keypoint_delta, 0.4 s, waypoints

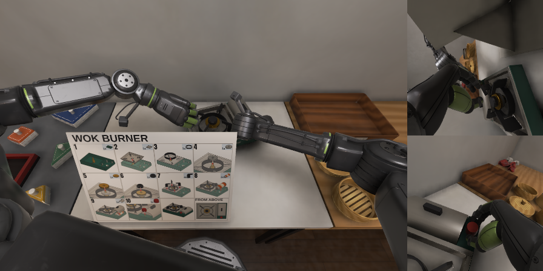R 200 541 440, -3 92 40, 95 -10 30, 29, tips 16 25 124, 24 70 126, 5 68 125, -10 43 57, -22 42 52. L -41 443 406, 51 71 49, -70 2 71, 16, tips 15 -31 124, 23 -63 125, 6 -62 125, -10 -41 66, -21 -39 60. Base. Head 15 53. Camera 612, 0 80 60, 100 0 0

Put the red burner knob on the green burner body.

R500493501488501493512499501t499492501i499502500m501505500r500499507l500499506 L500500500496500503503500497t500500500i500499500m500500500r500500500l501500500 B500500500
